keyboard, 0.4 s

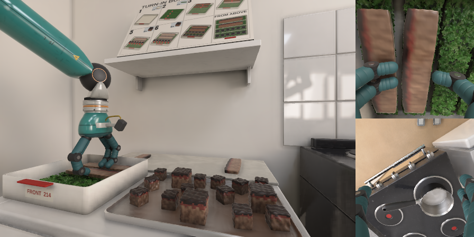R 351 -162 -35, 0 100 0, -69 0 72, 126, tips 0 -75 146, 12 74 147, -12 74 147. L -204 133 440, 1 100 0, -32 0 -95, 44, tips 0 32 131, 12 -30 131, -12 -30 130. Base. Head 46 0. Camera 1007, 0 0 100, 100 0 0

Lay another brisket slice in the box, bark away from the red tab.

L> d1 r16 w1 x2 thumb 0 0 -1 index 0 1 0
